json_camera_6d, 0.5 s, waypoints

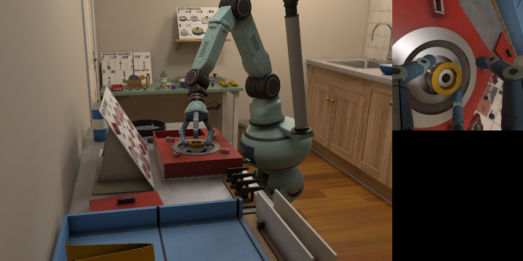R 0 34 1383, -2 90 -43, -88 -22 -43, 73, tips 0 -47 147, 35 21 146, -39 23 147. Base. Camera 535, 0 -96 -29
{"arm": {"position": [0.000, 0.034, 1.383], "rotation": [0.480, -0.373, -0.794, -0.877, -0.222, -0.426], "gripper": 0.073, "thumb": [0.000, -0.047, 0.147], "index": [0.035, 0.021, 0.146], "middle": [-0.039, 0.023, 0.147]}, "base": [0.000, 0.000, 0.000]}

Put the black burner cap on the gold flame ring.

{"arm": {"position": [0.000, 0.023, 1.380], "rotation": [0.480, -0.373, -0.794, -0.877, -0.222, -0.426], "gripper": 0.073, "thumb": [0.000, -0.044, 0.147], "index": [0.038, 0.022, 0.147], "middle": [-0.039, 0.023, 0.147]}, "base": [0.000, 0.000, 0.000]}
